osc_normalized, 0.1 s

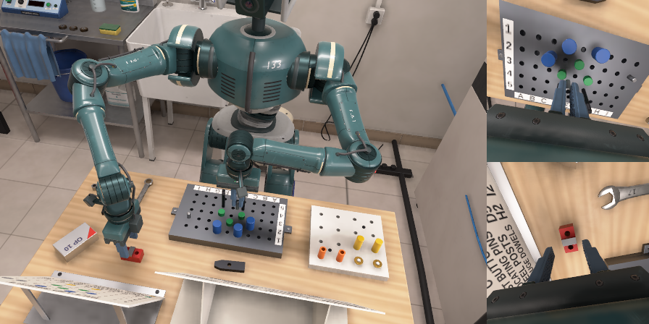R 552 -239 45, 0 0 -100, -100 0 0, 49. L 378 16 75, -1 1 -100, 2 -100 -1, 8. Base. Camera 1059 107 874, -72 -9 -68, -16 99 5

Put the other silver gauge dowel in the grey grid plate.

[0.000, 0.000, 0.000, 0.000, 0.000, 0.000, 0.10, 0.041, -0.140, -0.020, 0.000, 0.000, 0.000, 0.99, 0.000, 0.000, 0.000]
